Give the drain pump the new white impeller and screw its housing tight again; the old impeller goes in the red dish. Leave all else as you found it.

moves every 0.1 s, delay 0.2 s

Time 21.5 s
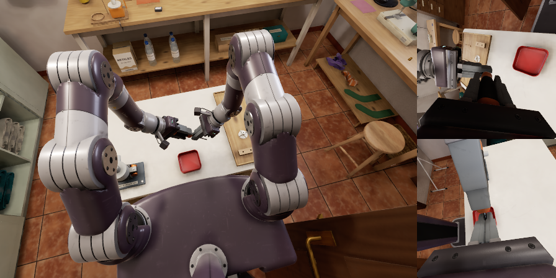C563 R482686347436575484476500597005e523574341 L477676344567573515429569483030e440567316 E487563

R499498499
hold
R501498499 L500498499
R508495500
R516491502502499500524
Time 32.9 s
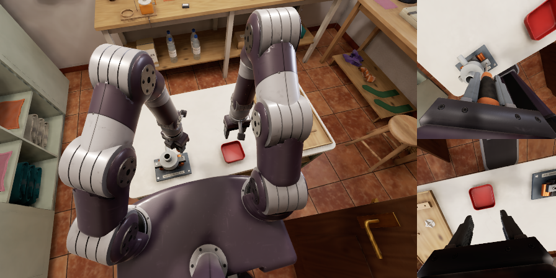C563 R527685350500600500403500477060e529559335 L467686332500600500586501449030e462561312 E487563

L499493498500504500500
L500493498500524500500
L500496498500546500500
Re500500500 L500499498500557501500e501499504
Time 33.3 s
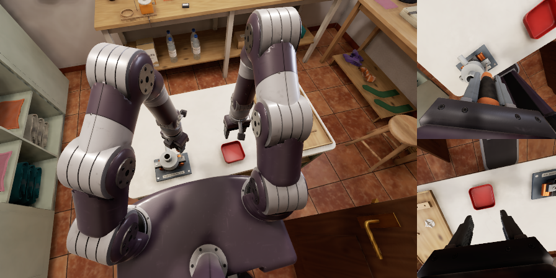C563 R527685350500600500403500477060e529559334 L467684332500600500582500443030e462560311 E487563

L500499499500559501500
L500499499500559501500
L499499499500558500500
L499499498500559500500
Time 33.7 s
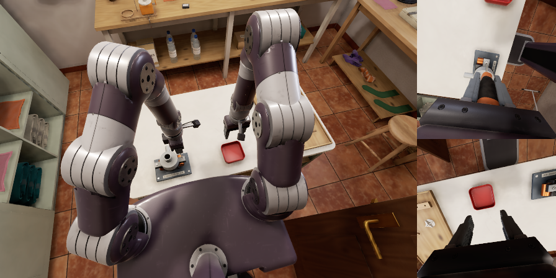C563 R527685350500600500403500477060e529559334 L467685332499600500512500401030e462560312 E487563

L499499498500559501500
L500499498500560501500
L500499499500560501500
L499500499500558500500
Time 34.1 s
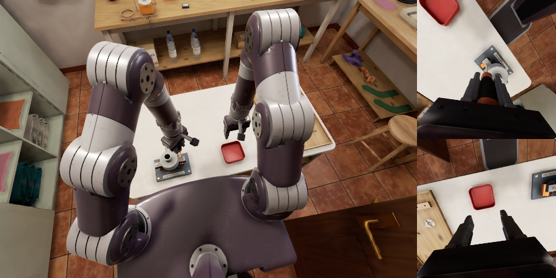C563 R527685350500600500403500477060e529559334 L467684332499600501431500428030e462560311 E487563

L499500499500559500500
L499499499500559501500
L499499499500559501500
L499499498500559501500
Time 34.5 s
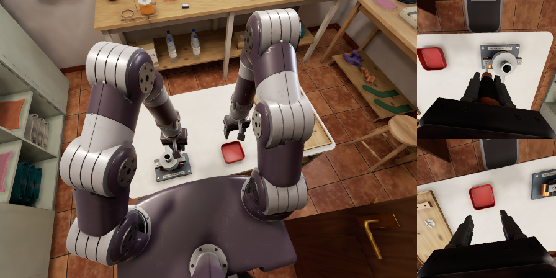C563 R527685350500600500403500477060e529559334 L467685332500600501400500507030e462560311 E487563

L500499498500560501500
L500499499501560501500
L499499499501560501500
L499499499500559501500
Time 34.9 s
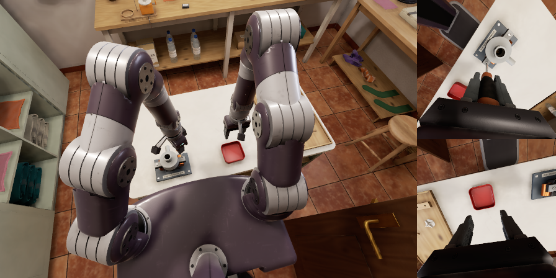C563 R527685350500600500403500477060e529559334 L467684332500600501443499582030e462560311 E487563

L500499499500559501500
L500499499500559500500
L500499499500556500500
L499499500500535500500
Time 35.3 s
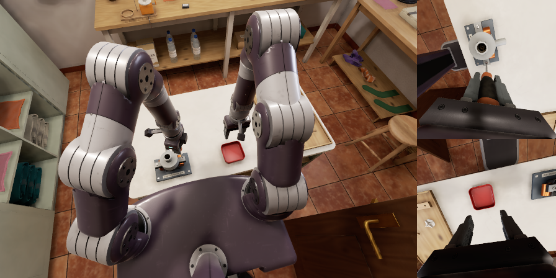C563 R527685350500600500403500477060e529559334 L467684332500600501527499596030e462560311 E487563

L499499500501512500500
L500499499
L500499498500500500500
hold
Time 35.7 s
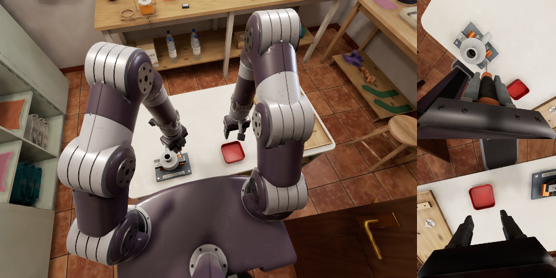C563 R527685350500600500403500477060e529559334 L467684332501600501564499576030e461560311 E487563

hold
L500502499500500501500
L500506499500496501500
L499507499500476500500
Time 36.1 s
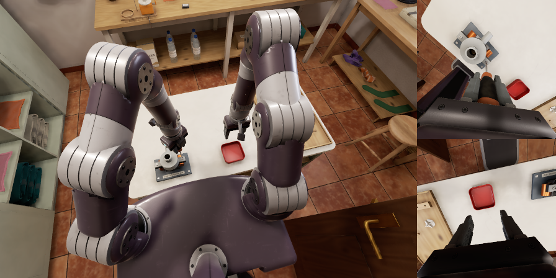C563 R527685350500600500403500477060e529559334 L467685332500600500564499576030e461560311 E487563

L499505499500454500500
L499504498500443500500
L499505498500441500500
L499505499500440499500
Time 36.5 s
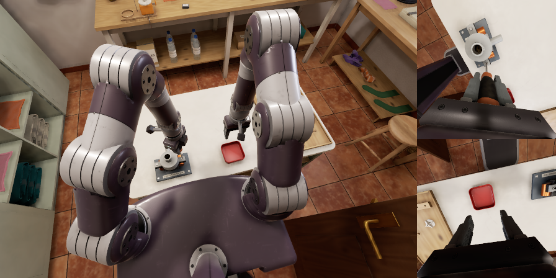C563 R527685350500600500403500477060e529559335 L467686332499600500524500597030e462562313 E487563

L499505499500440499500
L499505498500441499500
L500505498500440499500
L500505498500439499500
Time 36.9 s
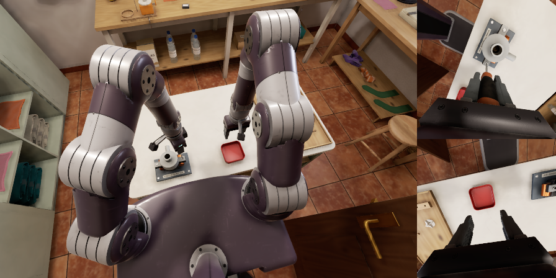C563 R527685350500600500403500477060e529560335 L467686332500600500440500580030e462562313 E487563

L500505498500440499500
L500505498500440499500
L500505499500441499500
L500505499500440499500
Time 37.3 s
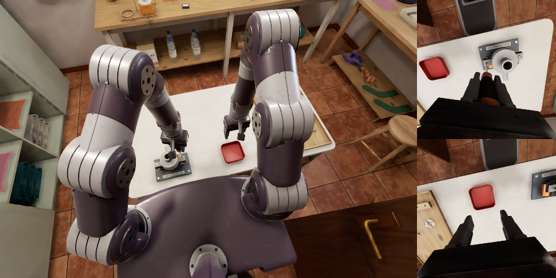C563 R527685350500600500403500477060e529560335 L467686332500600500400500504030e462562313 E487563

L500505499500440499500
L500505499501441499500
L500505499501440499500
L500505499501440499500
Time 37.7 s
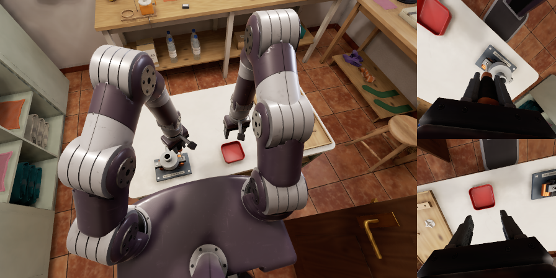C563 R527685350500600500403500477060e529559335 L467686332500600500434500425030e462562313 E487563

L500505499501441499500
L499505499501440499500
L499505499501439498500
L499505499501441499500
